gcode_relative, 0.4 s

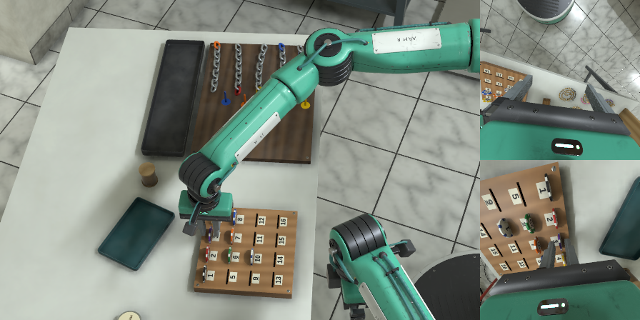R 759 -63 51, 0 0 -100, 99 -17 0, 20. L 495 217 219, 0 0 -100, 0 100 0, 110. Camera 665 837 1476, 1 -61 -79, -100 6 -6

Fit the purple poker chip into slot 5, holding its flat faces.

T1 G91 G1 X0.9 Y-0.5 Z-10.9
